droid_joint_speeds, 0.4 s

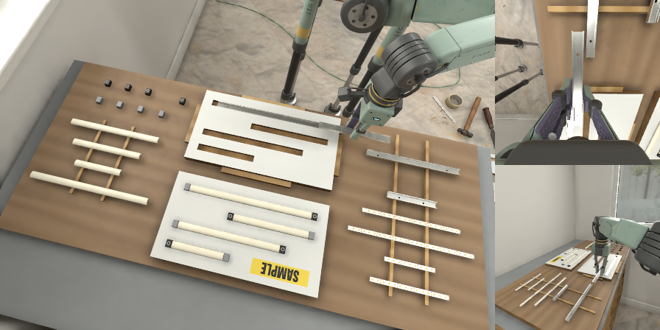R joints -87 108 72 138 65 89 32, 517 68 89, -1 1 -100, 100 8 -1, 16. Torso joints 590. Base. Camera 947 -102 737, -36 -9 -93, -30 95 3

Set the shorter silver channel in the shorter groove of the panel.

[0.81, 0.04, 0.09, -0.12, 0.04, -0.03, -0.68, 0.91, 0.001, 0.000, 0.000, 0.000]
